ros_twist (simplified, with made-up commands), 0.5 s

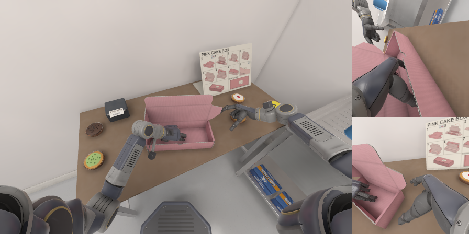R 523 -260 113, -17 72 -68, 97 24 2, 96, tips 15 -12 123, 24 106 124, 6 107 125, -10 40 66, -21 39 60. L 467 14 16, 38 1 -92, -5 100 -1, 96, tips 15 12 123, 23 -104 125, 6 -106 125, -10 -40 67, -22 -39 59. Base. Head 0 50. Camera 110 -2 630, 64 0 -77, 0 -100 0

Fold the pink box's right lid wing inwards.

right_twist: {linear: {x: -0.005, y: 0.041, z: -0.002}, angular: {x: 0.01, y: 0.04, z: -0.02}}
right_gripper: {position: 0.096}
right_thumb: {thumb_x: 0.000, thumb_y: 0.000, thumb_z: 0.000}
right_index: {index_x: 0.000, index_y: 0.000, index_z: 0.000}
right_middle: {middle_x: 0.000, middle_y: 0.000, middle_z: 0.000}
right_ring: {ring_x: 0.000, ring_y: 0.000, ring_z: 0.000}
right_little: {little_x: 0.000, little_y: 0.000, little_z: 0.000}
left_twist: {linear: {x: -0.001, y: 0.000, z: -0.016}, angular: {x: 0.00, y: 0.00, z: 0.00}}
left_gripper: {position: 0.096}
left_thumb: {thumb_x: 0.000, thumb_y: 0.000, thumb_z: 0.000}
left_index: {index_x: 0.000, index_y: 0.000, index_z: 0.000}
left_middle: {middle_x: 0.000, middle_y: 0.000, middle_z: 0.000}
left_ring: {ring_x: 0.000, ring_y: 0.000, ring_z: 0.000}
left_little: {little_x: 0.000, little_y: 0.000, little_z: 0.000}
cmd_vel: {linear: {x: 0.000, y: 0.000}, angular: {z: 0.000}}
head: {pan: 0.00, tilt: 0.00}
